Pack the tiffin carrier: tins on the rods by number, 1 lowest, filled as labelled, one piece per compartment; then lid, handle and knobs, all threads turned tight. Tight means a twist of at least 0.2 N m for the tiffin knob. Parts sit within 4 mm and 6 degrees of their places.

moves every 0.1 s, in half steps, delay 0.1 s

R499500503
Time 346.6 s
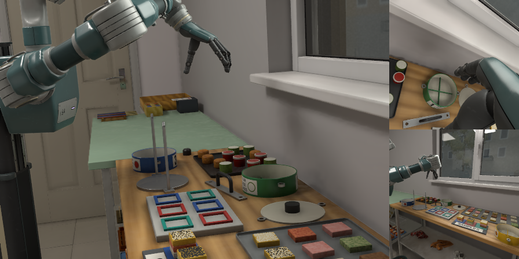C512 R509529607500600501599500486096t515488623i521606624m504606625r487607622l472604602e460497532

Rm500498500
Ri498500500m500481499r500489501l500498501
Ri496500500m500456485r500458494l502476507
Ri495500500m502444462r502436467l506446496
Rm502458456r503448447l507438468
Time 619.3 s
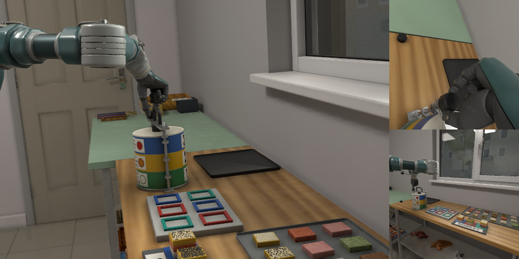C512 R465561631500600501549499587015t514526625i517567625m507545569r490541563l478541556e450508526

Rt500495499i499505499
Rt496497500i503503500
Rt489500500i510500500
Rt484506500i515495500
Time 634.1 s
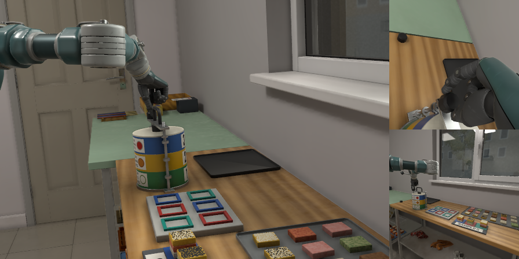C512 R465561631500600501549499587006t500532624i530560625m507545569r490541563l478541556e450508526

Rt512508498i493492496
Rt513509497i493492496
Rt512510497i493491496
Rt511511497i494490497
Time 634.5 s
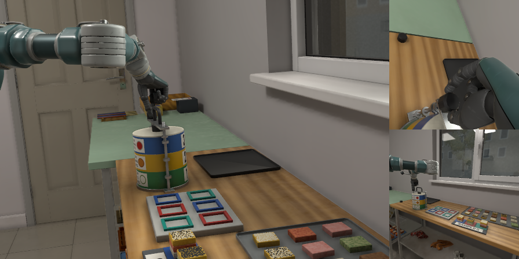C512 R465561631500600501549499587012t505528625i525564625m507545569r490541563l478541556e450508526

Rt510512497
Rt502500500i497501500
Rt500497500i500503500
Rt499495500i501505500
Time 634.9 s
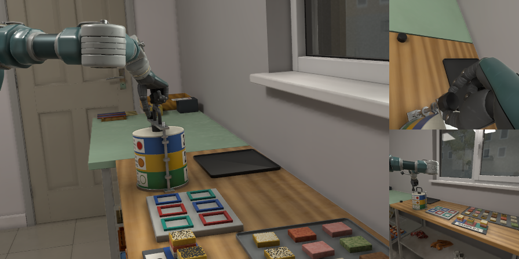C512 R465561631500600501549499587015t512526625i518567625m507545569r490541563l478541556e450508526

Rt497497500i503503500
Rt492500500i507500500
Rt488505500i512495500
Rt487508500i512493500
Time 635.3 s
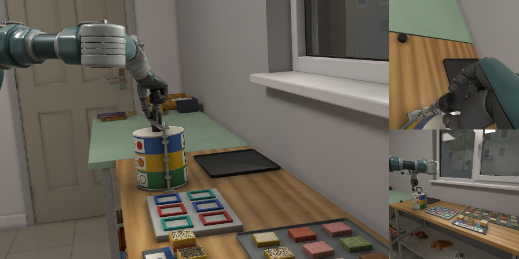C512 R464561631500600501549499587021t508522625i521571625m507545569r490541563l478541556e450508526

Rt492509499i507492499
Rt501510500i500491499
Rt508512499i494488497
Rt511512499i493488497
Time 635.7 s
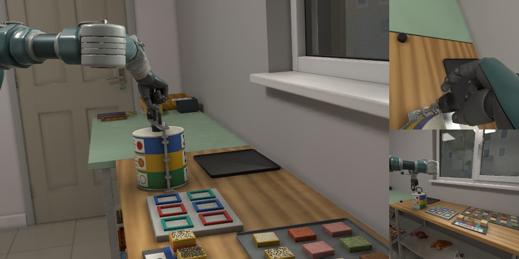C512 R465561631500600501549499587007t497532624i532562625m507545569r490541563l478541556e450508526

Rt511508500i494492498
Rt511507500
hold
hold
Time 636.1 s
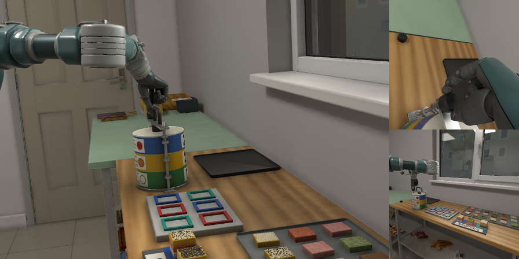C512 R465561631500600501549499587006t501532625i529561625m507545569r490541563l478541556e450508526

Ri496491497
Rt509509499
Ri495492497
hold
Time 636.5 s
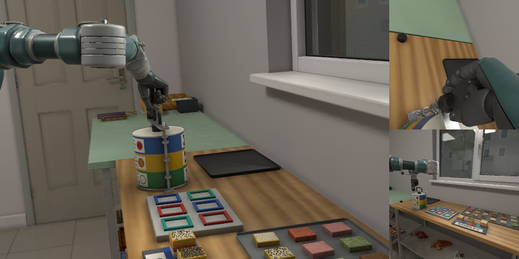C512 R465561631500600501549499587007t501531625i529561625m507545569r490541563l478541556e450508526

Rt509509499
Rt505510498i498492497
Rt499503499i501498499
Rt495498499i504503499
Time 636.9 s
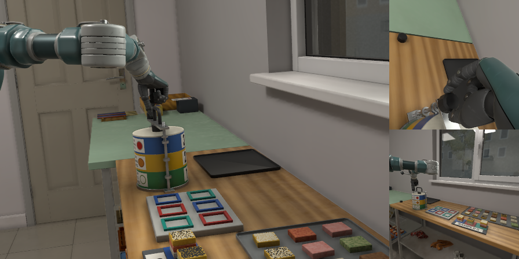C512 R465561631500600501549499587008t502530625i527562625m507545569r490541563l478541556e450508526

Rt497497500i503504500
Rt502494500i497506500
Rt510493500i491507500
Rt514494500i486506500
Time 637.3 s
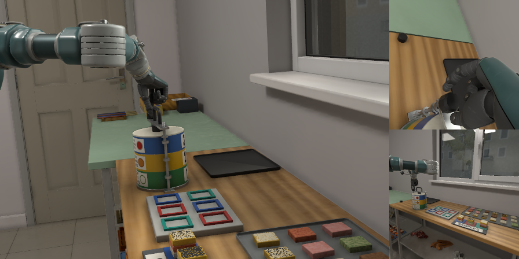C512 R464561631500600501549499587013t499528624i530566625m507545569r490541563l478541556e450508526

Rt499500500i501500500
Rt501500500i499500500m500499502r500500501
Rt505499500i496501501m499499505r500500502l500500502
hold
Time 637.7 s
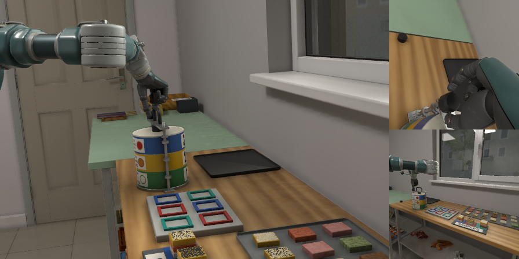C512 R465561631500600501549499587019t506524625i524570625m507545569r490541563l478541556e450508526

R498492501t506500500i495499500r500500502
R496476499i497498499l500499501
R494460508499504498500t501497500i499503500r500499501
R491446529499510498500t501492500i499508500r500499501
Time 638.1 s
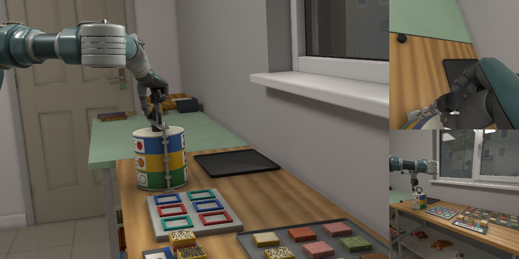C512 R465559631500600501549499587020t514523625i516571626m506544574r490541565l478541558e450508526

R487454553500516500500
R485494577500522500500l501499501
R482532591500526500500
R481550596500528500500
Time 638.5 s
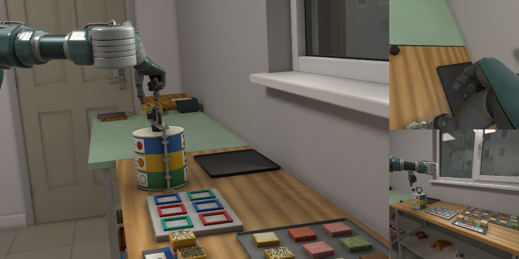C512 R463552641500600501558499581031t515516625i515578626m506544574r490540566l478540559e456510538

R480552594499528498500e523534613
R480552592501528497500e512536617
R480552592501530497500e503536616
R480554592500530500500e493538617
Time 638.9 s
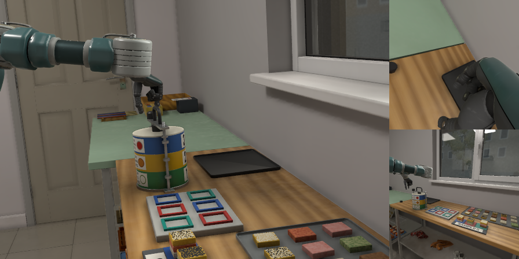C512 R459563661500600500573500568031t515515625i515579626m506544574r490540566l479539560e461517563

R480552592500528500500e484536616
R480554592502528499500e476536611
R482558587501526497500
R483570576499524498500
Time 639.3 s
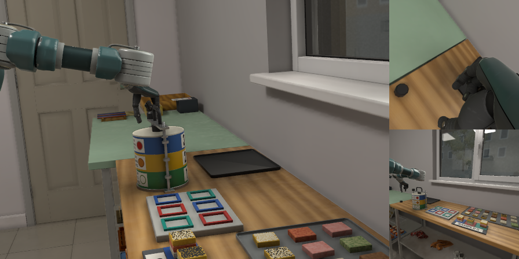C512 R456574681500600500586500551031t515515625i515579626m506544574r490540566l479539560e458525587

R486580562500520500500
R490588544502514499500
R494582525e471536532
R497562510501502497500e481524517
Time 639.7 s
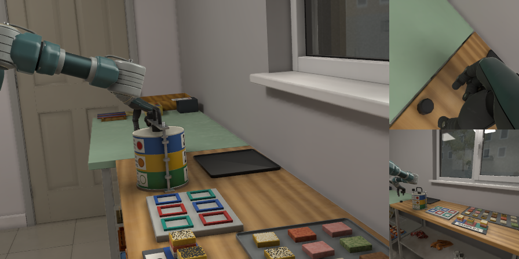C512 R453591695500600500593500538031t515515625i515579626m506544574r490540566l479539560e449534604

R499538503e490514508
hold
R497504499
hold
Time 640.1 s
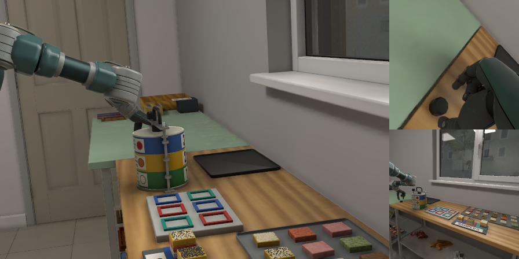C512 R453601696501600500593499537031t515515625i515579626m506544574r490540566l479539560e447537606

hold
R494508500501502502500
R492518501t500505500i500497500
R492526501t500507500i500495500
R496526499i500494500
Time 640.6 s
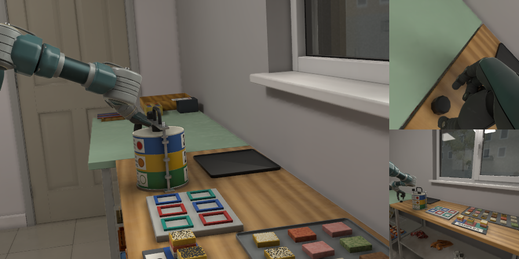C512 R452603696500600500593500536029t515517625i515578626m506544574r490540566l479539560e446539606

R497524499500500500500t500501500i500498500
R497520499t500505499i500494499r500500499l500500499
R496512499t500501500i500497500r500501500l501500500
Rt500504499i500495499l500500499
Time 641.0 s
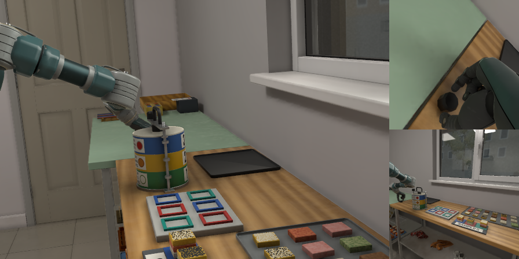C512 R452608696499600500593500536023t515521625i515574625m506544574r490540566l479539560e445541606

Rt500499500i499500500l500500501
Rt500502500i500498500
Rt500507500i500493500
Rt500501500i500499500l500500499
Rt500506499i501494499m500500499r500500498
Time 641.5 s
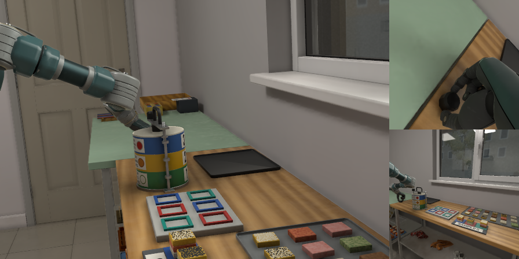C512 R452609696499600500593500536017t515525624i515569625m506544574r490541566l479539560e444541606

Rt500509498i501491498m500500497r500500497l501500497
Rt500511497i501489497
Rt501511497i501489497m500500497r500500497l501501497
Rm500500497r500500497
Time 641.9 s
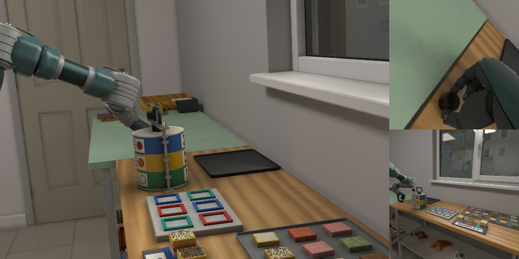C512 R452609696499600500593500536014t515527624i515567625m506544571r490541564l479539558e444541606

Rm500500497l501500498
Rm500500497r500500497l500500498
hold
R497496499m500500497r500501497l500500498
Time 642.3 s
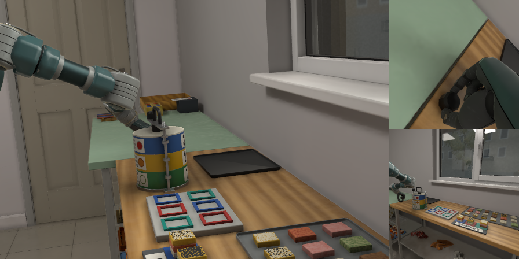C512 R452609696499600500593500536014t516527624i515567625m506544567r490541560l479540555e444541606

R497480499
R497460499m500500497r500501497l500501498
R499432496500498500500
R499412490e526458489
